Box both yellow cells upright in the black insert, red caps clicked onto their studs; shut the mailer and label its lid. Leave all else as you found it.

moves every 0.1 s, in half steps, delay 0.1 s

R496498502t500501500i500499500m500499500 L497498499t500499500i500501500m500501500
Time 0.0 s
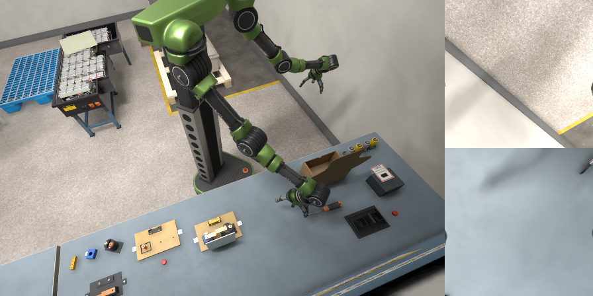C555 R566779351500600500588500452126t500425646i512574647m488574647e515693390 L636779568500600500412500548126t500575645i512426647m488426647e568704541

R498494494501498497500t500509500i500491500m500491500 L499498494499502498500t500491500i500509500m500509500
R500488485500498496500t500512500i500488500m500488500 L504496483498506496500t500488500i500512500m500512500
R506474463500494489500t500511500i500489500m500489500 L510496463499514494500t500489500i500511500m500511500
R512460441501490482500t500510499i500490499m500490499 L520494439499524492500t500489500i500511500m500511500
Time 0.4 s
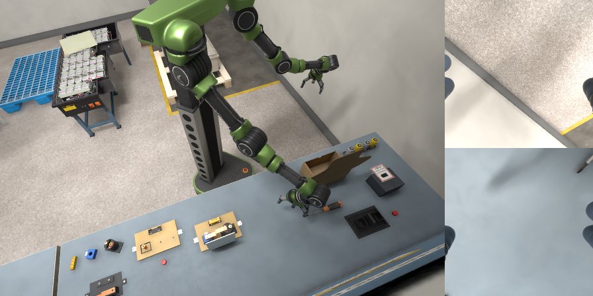C555 R566778349501600500588499453111t500435646i512563647m488563647e515693390 L636779566501600499413501549112t500565646i512436647m488436647e568704541

R513442414502482473500t500511500i500489500m500489500 L529492409497536488500t500489500i500511500m500511500
R508426392502478469500t500511500i500489500m500489500 L533490384496546486500t500489500i500511500m500511500
R495416376502472469500t500512500i500488500m500488500 L531488363496552484500t500489500i500511500m500511500
R482410371500470470500t500511500i500489500m500489500 L525484350496556484500t500489500i500511500m500511500
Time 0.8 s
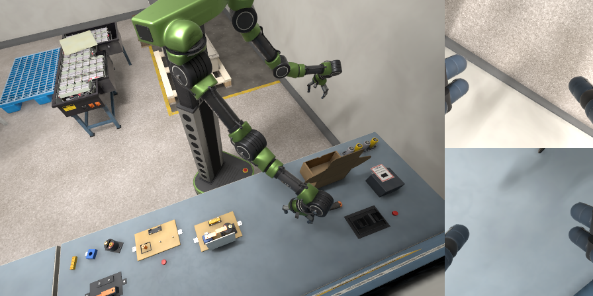C555 R569768334517599502592485463086t500448646i512551647m488551647e513690384 L642778550507600497426507567087t500553646i512449647m488449647e566707534

R465410372499468472500t500511500i500489500m500489500 L515482346494558485500t500489500i500511500m500511500
R447410377498466475500t500511500i500488500m500488500 L505480343495558487500t500489500i500511500m500511500
R428414383500464478500t500512500i500488500m500488500 L492478345495558487500t500489500i500512500m500512500
R413418392498464481500t500512500i500488500m500488500 L482478345495558489500t500488500i500512500m500512500
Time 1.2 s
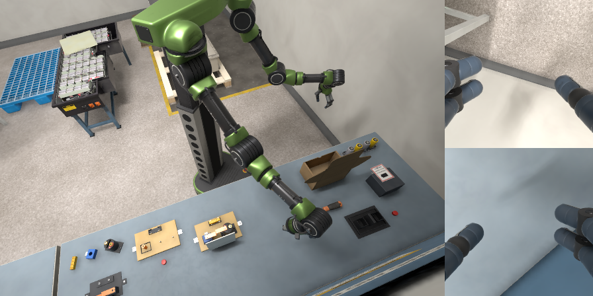C555 R563753312532595507593470481059t500461646i512537647m488537647e508684373 L645775523513599491454514588060t500539646i512462647m488462647e560711524

R397424401500464485500t500502500i500499500m500499500 L472476349495558489500i500508500m500508500
R384432412500462489500t500510497i500492498m500492498 L463476351496558491500t500490498i500507499m500507499
R373436421501462493500t500505500i500495500m500495500 L451474354496556491500t500496500i500504500m500504500
R365444434502464495500t500510498i500492499m500492499 L441472358497556493500t500491497i500508498m500508498
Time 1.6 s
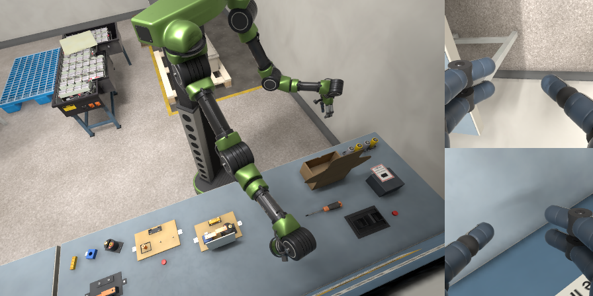C555 R546740294538591515592462502040t500471645i512529646m488529646e499680363 L640771496515598484488518598038t500527645i512472647m488472647e552714516

R357450446505464496500t500519494i500485496m500485496 L430472362497558493500t500482494i500515496m500515496
R350456455506464498500t500504499i500497499m500497499 L424470367497558493500t500496499i500503499m500503499
R347462467506466499500t500494502i500503501m500503501 L414470374497558493500t500507503i500496502m500496502
R345468477507466501500 L406466381499558492500t500511504
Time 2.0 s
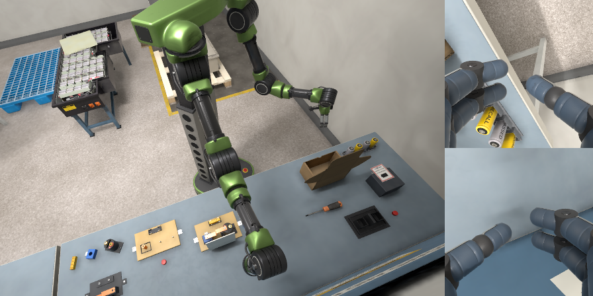C555 R521732284536590526589459520019t500483642i512519644m488519644e488678356 L628766471513597478523519596019t500517642i512481645m488481645e543717511

R344472486510468502500 L398466389499558492500
R343476493512468502500 L392464394499558492500
R341480500512468503500 L384464402499560492500
R342482506512468503500 L377462409499560492500
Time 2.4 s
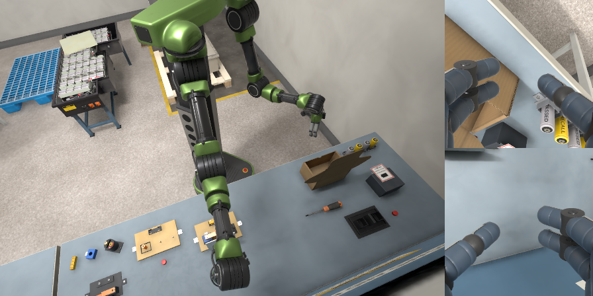C555 R493727281529588538584458535033t500474645i512524646m488524646e476677352 L610760451509596474555517582033t500526646i512475647m488475647e534719510

R341484515512470503500 L372460420499560492500
R341486520514470503500 L367460428499560492500
R342488526514470503500 L362458437500562489500
R343490530514470503500 L359456445500562489500
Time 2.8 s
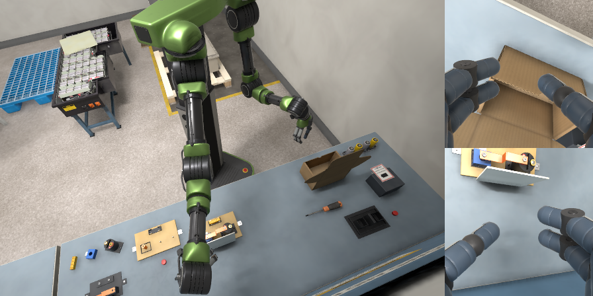C555 R465725284520585549577455546033t500474645i512525646m488525646e465678351 L587754437505596472582512556033t500526646i512475647m488475647e524722511

R354492534514472503500 L359454456499562487500
R369494534514474503500 L360452466497562488500
R400494530512480503500 L372456476497556488500
R429496522508486503500 L392460485498548490500
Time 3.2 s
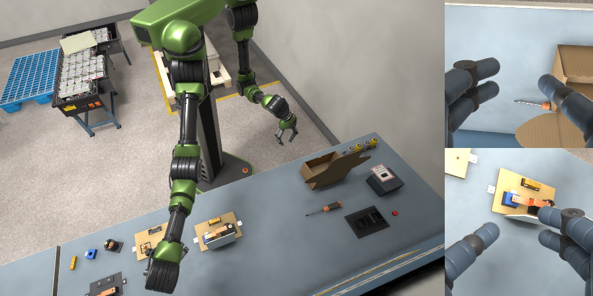C555 R440724289510580559569452554033t500474645i512525646m488525646e454680352 L563746429502596471597505522034t500526646i512475647m488475647e517723516

R459496515505492502500 L419470493497538493500
L445478498498526496500
L468488501499516498500
hold
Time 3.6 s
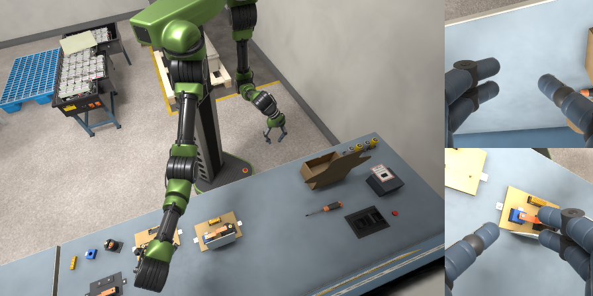C555 R433724291507578562567451556033t500474645i512525646m488525646e451680352 L549741427500595470600500501034t500526646i512475647m488475647e514724520

hold
hold
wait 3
R499496507 L498498505
hold
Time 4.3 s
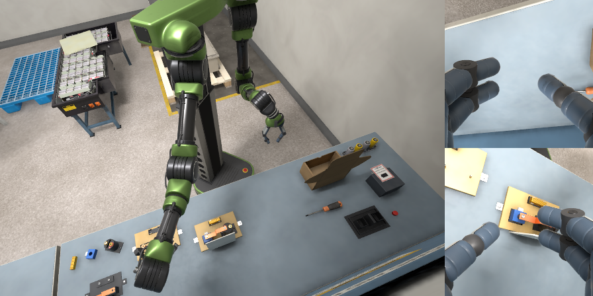C555 R433724291506578562567451556033t500474645i512525646m488525646e451680352 L548740427499595469600500499034t500526646i512475647m488475647e514724521

hold
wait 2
B500500499
B500499495
B501498489
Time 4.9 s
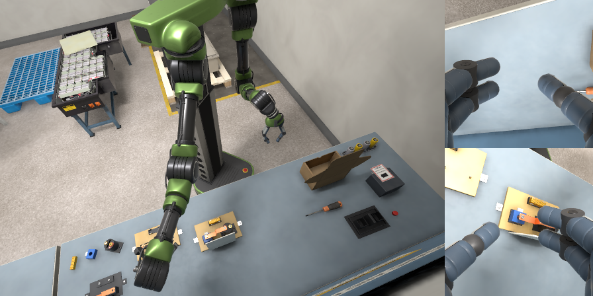C555 R433724292507578562567451556033t500474645i512525646m488525646e450680353 L547740427499595469600500499034t500526646i512475647m488475647e514724521

L499498503 B501497482
B501496476
B502495470
B503494464
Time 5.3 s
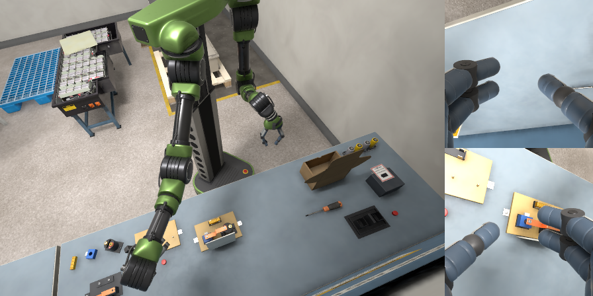C555 R423724292510578561570451552033t500474645i512525646m488525646e443680352 L544740422498595469600500494034t500526646i512475647m488475647e515724517

B502493459
B502492454
B503491448
B503490443
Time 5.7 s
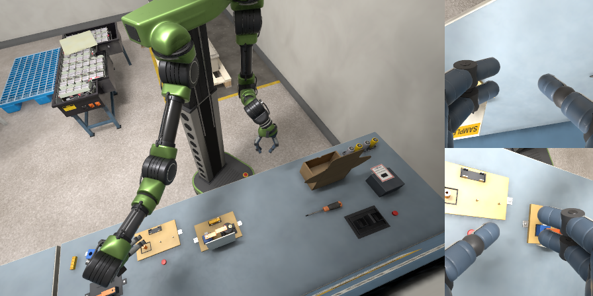C555 R398724296517578560576451543033t500474645i512525646m488525646e426680353 L535740410494595470598500482034t500526646i512475647m488475647e517724508

B503490439
B504489435
B504488431
B504487427
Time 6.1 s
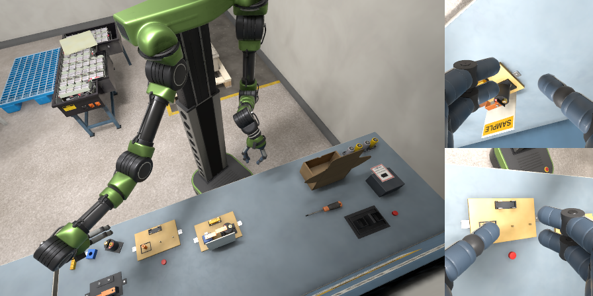C555 R362724308528578555582451528033t500474645i512525646m488525646e400680359 L517740394489595472593500464034t500526646i512475647m488475647e519724494

R500498504 B504487424
B504487422
B504486420
B504486418
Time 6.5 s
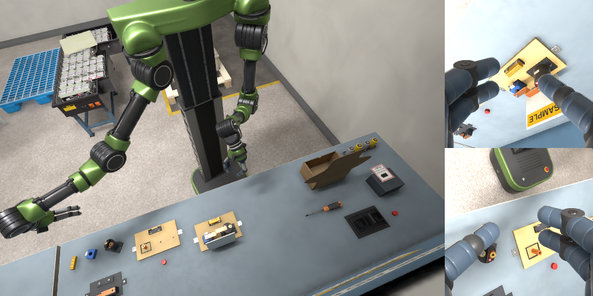C555 R322724331540578548587451509033t500474645i512525646m488525646e370680372 L493740379482595475582500443034t500526646i512475647m488475647e517724476

B504486417
B504486417
B504485416
B504485416
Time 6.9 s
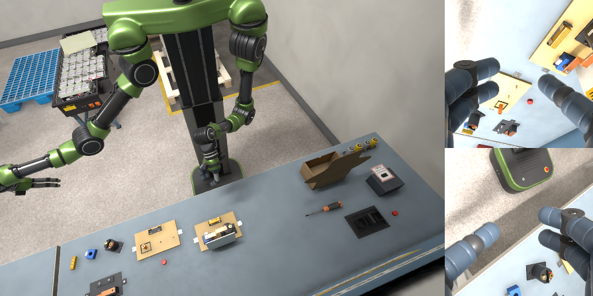C555 R285724367551578536586451486033t500474645i512525646m488525646e342680394 L462740370477595480565500424034t500526646i512475647m488475647e510724458

B504486417
B504487419
B504487420
B504486422
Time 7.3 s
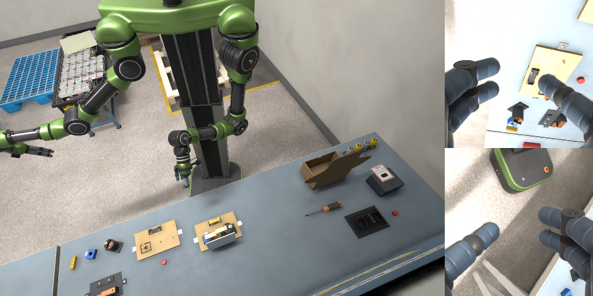C555 R258724411558578522580451465033t500474645i512525646m488525646e320680423 L430740370473595487544500410034t500526646i512475647m488475647e499724442

B504487425
B504488428
B504488431
B504488434
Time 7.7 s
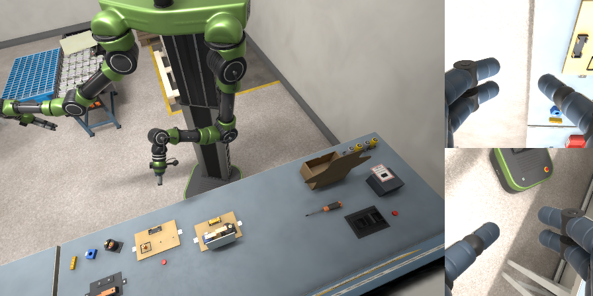C555 R244724456562578508569451448033t500474645i512525646m488525646e308680453 L402740376470595494522500402034t500526646i512475647m488475647e486724430

B503490439
B503491444
B503491448
B502492453
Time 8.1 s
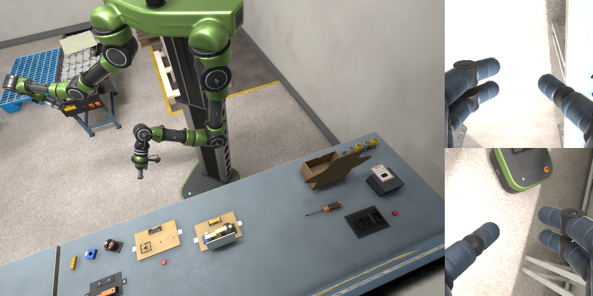C555 R240724495562578496558451435033t500474645i512525646m488525646e302681480 L380740386470595499503500400034t500526646i512475647m488475647e473724423

B502493459
B502494465
B502495470
B501496476
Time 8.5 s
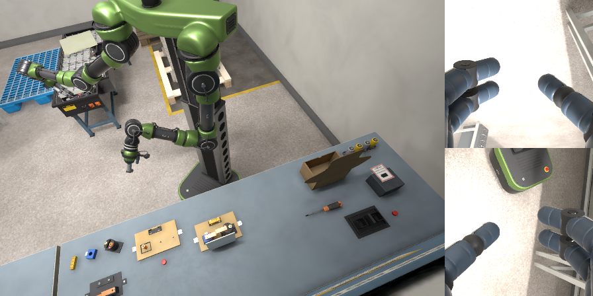C555 R242724521561578488549451428033t500474645i512525646m488525646e302680498 L367740395470595503490500401034t500526646i512475647m488475647e464724420

B501497483
B501498489
hold
hold
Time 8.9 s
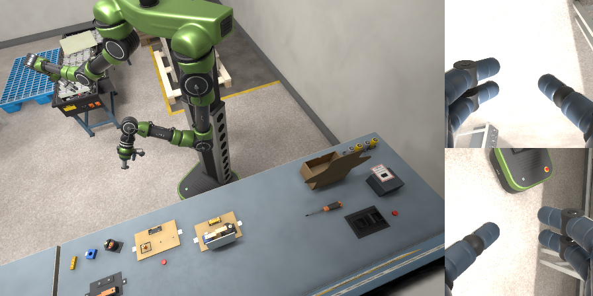C555 R244724532560578484545451426033t500474645i512525646m488525646e302681506 L361740399470595505484500401034t500526646i512475647m488475647e459724419

hold
hold
hold
L507502491
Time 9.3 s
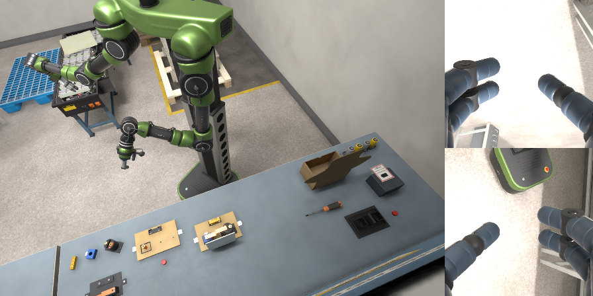C555 R244724532560578484545451426033t500474645i512525646m488525646e302680506 L362740399470595505484500401034t500526646i512475647m488475647e459724419

L513506475499500498500
L524514444500498496500
L536522417499496494500
L547532391499496492500
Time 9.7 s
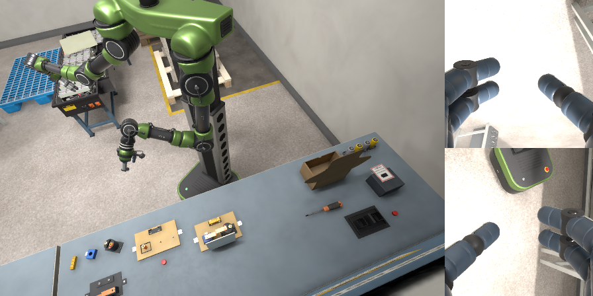C555 R244724533560578484545451426033t500474645i512525646m488525646e302680506 L363741395471596505484500401034t500526646i512475647m488475647e460724419

L553538375498496490500
L556544365497496488500
L557546363497494488500
L556548361497494488500
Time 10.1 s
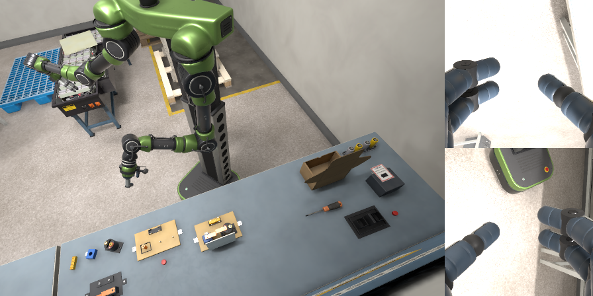C555 R244724532560578484545451426033t500474645i512525646m488525646e302680506 L371748374476597504487501401034t500526646i512475647m488475647e462724418

L556550361497494488500
L557552363495494489500
L557554363496494491500
L557556363497496488500
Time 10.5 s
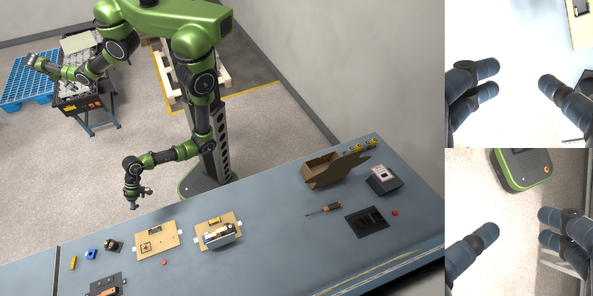C555 R244724532560578484545451426033t500474645i512525646m488525646e302680506 L380756350483599503490501400034t500526646i512475647m488475647e460724414

L556560365497496488500
L554562366497496488500
L554564366497494488500
L554564366497494488500
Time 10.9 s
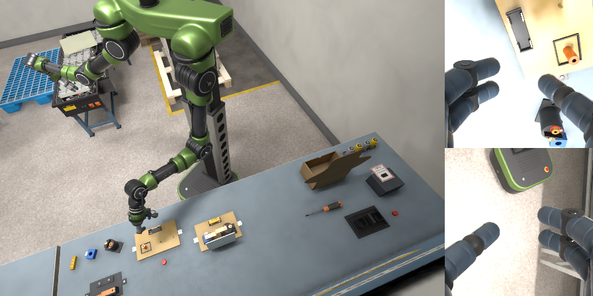C555 R244724532560578484545451426033t500474645i512525646m488525646e302680506 L389767326490599502493501400034t500526646i512475647m488475647e455722406

L554566371497494488500
L548564384498496490500
L542558400497496493500
L531542424498498494500
